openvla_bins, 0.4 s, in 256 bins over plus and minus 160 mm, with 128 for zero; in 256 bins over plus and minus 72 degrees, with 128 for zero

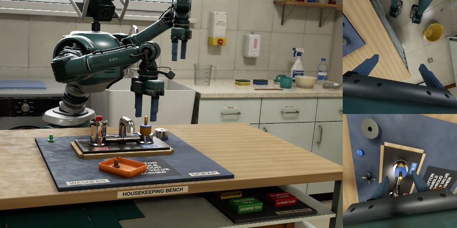R -83 5 1606, -7 98 21, 71 19 -68, 60. L 31 -236 2048, -6 98 20, 31 -17 94, 110. Base. Camera 458, 6 -98 -20

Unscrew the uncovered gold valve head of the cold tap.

126 159 134 127 140 131 140 128 128 128 128 128 128 255 128 128 128
